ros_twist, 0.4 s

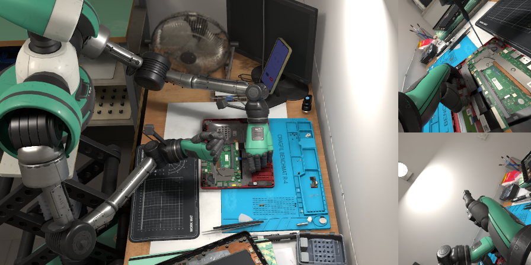R 486 -55 216, 82 46 35, 45 -89 12, 0, tips 54 100 77, 23 46 56, 5 45 53, -12 42 47, -29 41 44. L 555 -10 10, 0 1 -100, 6 100 1, 1, tips 18 -35 106, 18 -59 108, 7 -43 74, -10 -40 65, -21 -39 59. Base. Camera 439 -1183 1246, -2 73 -68, 100 -3 -6

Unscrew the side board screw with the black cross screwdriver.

right_twist: {linear: {x: -0.029, y: 0.027, z: -0.002}, angular: {x: 0.00, y: -0.01, z: 0.74}}
right_gripper: {position: 0.000}
right_thumb: {thumb_x: 0.000, thumb_y: 0.000, thumb_z: 0.000}
right_index: {index_x: 0.000, index_y: 0.000, index_z: 0.000}
right_middle: {middle_x: 0.000, middle_y: 0.000, middle_z: 0.000}
right_ring: {ring_x: 0.000, ring_y: 0.000, ring_z: 0.000}
right_little: {little_x: 0.000, little_y: 0.000, little_z: 0.000}
left_twist: {linear: {x: 0.000, y: 0.000, z: 0.000}, angular: {x: 0.00, y: 0.00, z: 0.00}}
left_gripper: {position: 0.003}
left_thumb: {thumb_x: 0.000, thumb_y: 0.000, thumb_z: 0.000}
left_index: {index_x: 0.000, index_y: 0.000, index_z: 0.000}
left_middle: {middle_x: 0.000, middle_y: 0.000, middle_z: 0.000}
left_ring: {ring_x: 0.000, ring_y: 0.000, ring_z: 0.000}
left_little: {little_x: 0.000, little_y: 0.000, little_z: 0.000}
cmd_vel: {linear: {x: 0.000, y: 0.000}, angular: {z: 0.000}}
